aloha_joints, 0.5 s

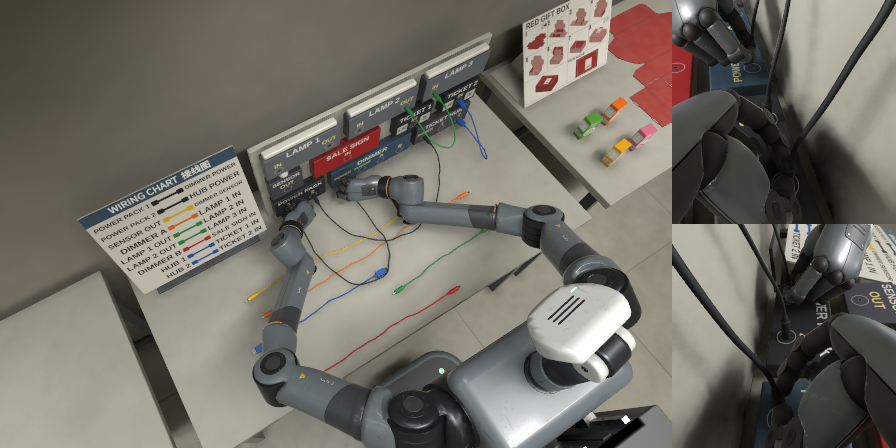R joints 44 34 -64 71 11 -2 -6, 728 -38 47, 79 6 -61, 11 97 23, 1, tips 17 31 109, 24 52 110, 6 45 63, -14 43 56. L joints 51 47 -76 76 25 -5 -14, 737 139 44, 77 9 -63, -14 99 -2, 0, tips 18 -34 108, 25 -56 109, 6 -45 63, -14 -43 56. Torso joints 642. Base. Camera 128 351 1279, 37 -22 -90, -51 -86 0
[0.890, 0.827, -1.326, 1.326, 0.440, -0.085, -0.240, 0.00, 0.018, -0.034, 0.108, 0.025, -0.056, 0.109, 0.006, -0.045, 0.063, -0.014, -0.043, 0.056, 0.760, 0.591, -1.122, 1.236, 0.194, -0.036, -0.107, 0.01, 0.017, 0.031, 0.109, 0.024, 0.052, 0.110, 0.006, 0.045, 0.063, -0.014, 0.043, 0.056, 0.642, 0.000, 0.000, 0.000]

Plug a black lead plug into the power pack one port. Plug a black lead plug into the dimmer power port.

[0.951, 0.823, -1.390, 1.327, 0.432, -0.164, -0.253, 0.00, 0.022, -0.059, 0.092, 0.023, -0.034, 0.091, 0.006, -0.045, 0.063, -0.013, -0.042, 0.057, 0.769, 0.577, -1.124, 1.207, 0.195, -0.024, -0.114, 0.00, 0.021, 0.044, 0.103, 0.023, 0.040, 0.101, 0.006, 0.045, 0.063, -0.013, 0.043, 0.056, 0.642, 0.000, 0.000, 0.000]
